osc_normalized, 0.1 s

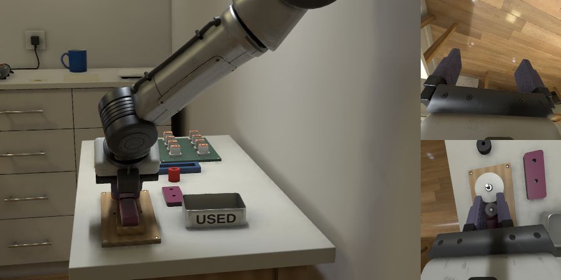R 321 -405 45, 65 -9 -75, -14 -99 0, 21. L 444 -68 212, 0 0 -100, 0 100 0, 94. Camera -576 -236 344, 92 -32 -24, -33 -94 1

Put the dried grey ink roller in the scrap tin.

[0.001, -0.001, 0.042, 0.000, 0.000, 0.000, 0.67, 0.000, 0.000, 0.000, 0.000, 0.000, 0.000, -1.00]
